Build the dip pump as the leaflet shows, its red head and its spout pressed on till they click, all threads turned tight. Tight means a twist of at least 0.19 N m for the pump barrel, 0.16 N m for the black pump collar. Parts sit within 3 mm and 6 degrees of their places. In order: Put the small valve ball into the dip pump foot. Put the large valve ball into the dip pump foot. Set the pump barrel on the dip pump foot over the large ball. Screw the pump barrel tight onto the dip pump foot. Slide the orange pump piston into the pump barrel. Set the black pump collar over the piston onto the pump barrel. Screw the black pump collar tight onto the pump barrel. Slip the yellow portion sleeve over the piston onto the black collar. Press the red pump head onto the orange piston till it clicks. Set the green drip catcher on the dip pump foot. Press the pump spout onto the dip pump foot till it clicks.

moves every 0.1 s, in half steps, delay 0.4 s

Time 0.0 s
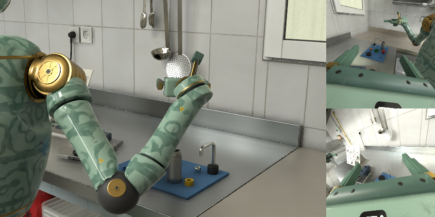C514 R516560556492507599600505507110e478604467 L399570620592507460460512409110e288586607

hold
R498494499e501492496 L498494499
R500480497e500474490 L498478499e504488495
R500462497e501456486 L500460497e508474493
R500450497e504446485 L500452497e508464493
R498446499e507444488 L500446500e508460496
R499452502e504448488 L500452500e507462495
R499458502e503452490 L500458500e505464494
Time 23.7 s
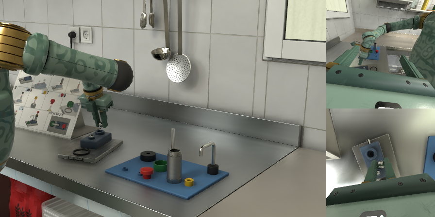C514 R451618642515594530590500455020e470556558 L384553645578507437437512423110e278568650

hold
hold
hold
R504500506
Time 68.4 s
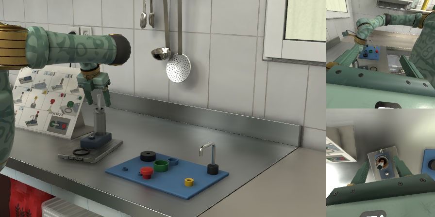C514 R448598651517592535591499459066e469538566 L384553645578507437437512423110e278568650

R511502433489498504500
R528528420487496505500
R541546415484496506500
R550556419484496506500
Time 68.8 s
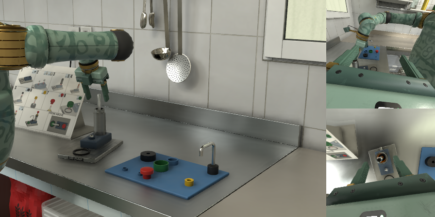C514 R447592647515593534591500459066e471534564 L384553645578507437437512423110e278568650

R556558426484496506500
R563558435484496506500
R570558443484496506500
R577556452484496506500
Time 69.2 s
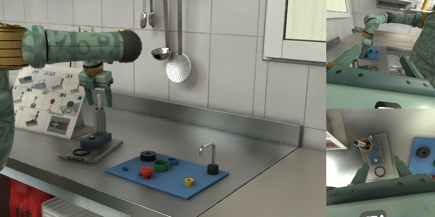C514 R453597631511596526592500461066e478535553 L384553645578507437437512423110e278568650

R580556460484496506500
R581552469484496506500
R579548477487496505500
R572542485490498502500
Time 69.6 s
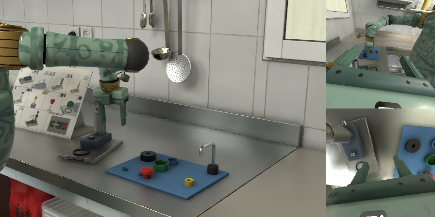C514 R466610616506599515593500464066e482540541 L384553645578507437437512423110e278568650

R559534488493498501500
R540522493496498500500
R523512497
R509506499
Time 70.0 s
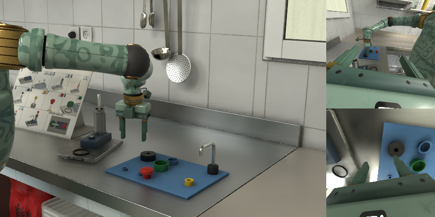C514 R486623609500600503594501467066e482545540 L384553645578507437437512423110e278567650

hold
hold
hold
R503508499
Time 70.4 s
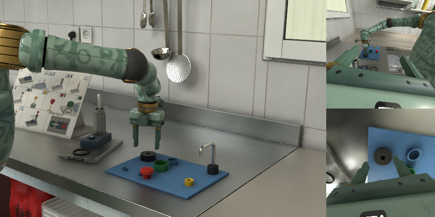C514 R494627607500600500595500468066e481546541 L384553645578507437437512423110e278567650

R505520498
R505530498
R501536498
R498530499
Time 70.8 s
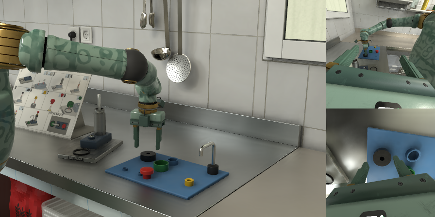C514 R494628607500600500595500468066e481547541 L384553645578507437437512423110e278568650

R498518499
R500506500
hold
hold
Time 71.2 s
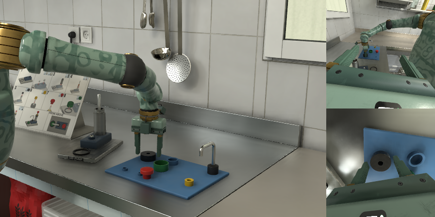C514 R495635607500600500595500468066e480551543 L384553645578507437437512423110e278568650

R500498500500500500481
hold
hold
hold
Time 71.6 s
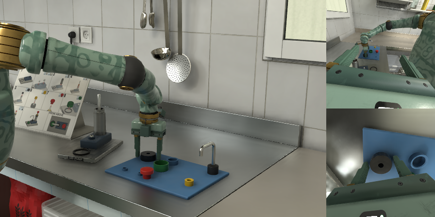C514 R495636607500600500595500468066e479551543 L384553645578507437437512423110e278568650

hold
R498484499500496500500
R496466500500488500500
R484440513500468500500
R469422526500450500500
R455414539500440500500
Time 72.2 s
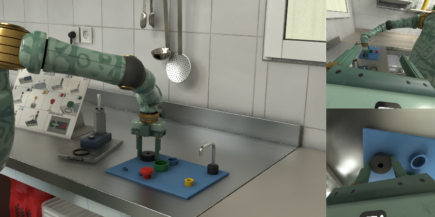C514 R495636607500600500595500468053e479551543 L384553645578507437437512423110e278568650

R444414550500436500500
R438418554500436500500
R434422557500436500500
R434426559500434500500
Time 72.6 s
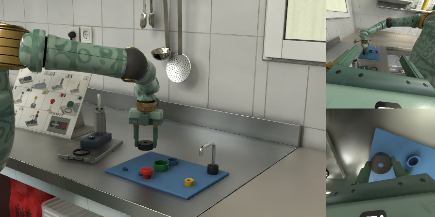C514 R492624610501600500599499490053e481544543 L384553645578507437437512423110e278568650

R433428560500434500500
R433428560500434500500
R433430560500434500500
R434434559500438500500
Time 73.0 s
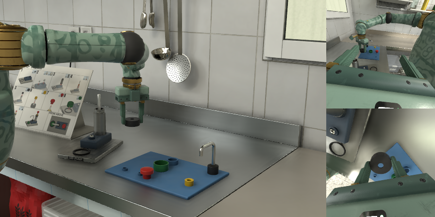C514 R479607622501600501593499537053e478534552 L384553645578507437437512423110e278568650

R434444559502442501500
R440464553502450501500
R451486544500462500500
R466504529500480500500
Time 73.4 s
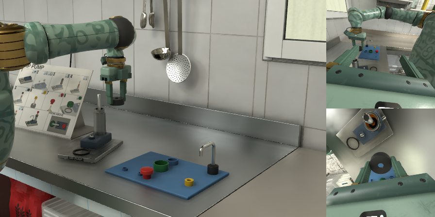C514 R464591636501600500563499577053e470525565 L384553645578507437437512423110e278568650

R483514514502492501500
R496512505
hold
hold
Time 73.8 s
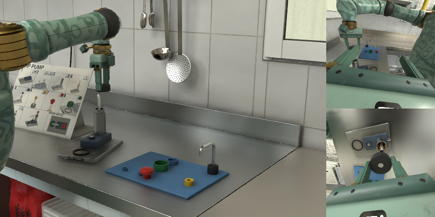C514 R451583647501600500531499595053e459520576 L384553645578507437437512423110e278568650

hold
R496504498
R494512499
R496518500
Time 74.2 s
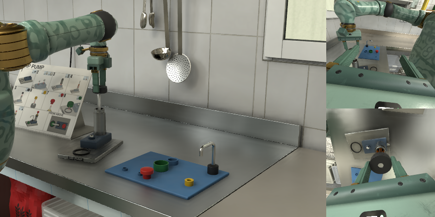C514 R449585649501600501527499596053e457522578 L384553645578507437437512423110e278568650

R498520499
R499526497
R499532497
R500538500
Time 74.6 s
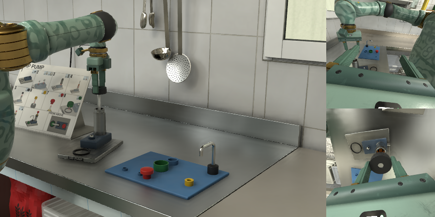C514 R448586649501600501527499596053e457523578 L384553645578507437437512423110e278568650

R500542500
R500540500
R501532498
R499524497
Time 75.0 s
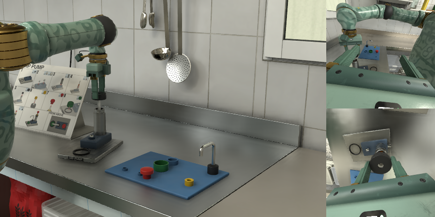C514 R448592649501600501527499596053e457526578 L384553645578507437437512423110e278568650

R499516497500504500500
R498508499500522500500
R499504497500544500500
R499504497500572500500
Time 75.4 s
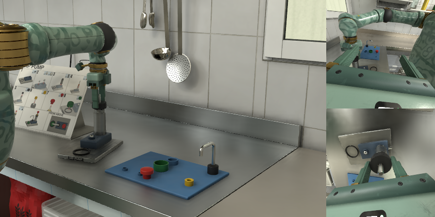C514 R448601650501600501527499596053e457531579 L384553645578507437437512423110e278568650

R499504497500592500500
R499504497500602500500
R499504497500604500500
R499504497499604502500
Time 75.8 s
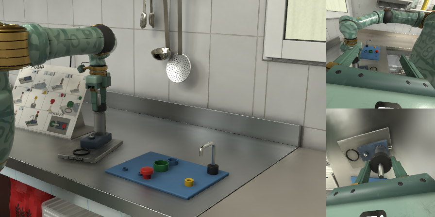C514 R448602650501600501543498590053e456533579 L384553645578507437437512423110e278567650

R497504497499604502500
R497504497500604500500
R497504497499604502500
R497504497499604502500
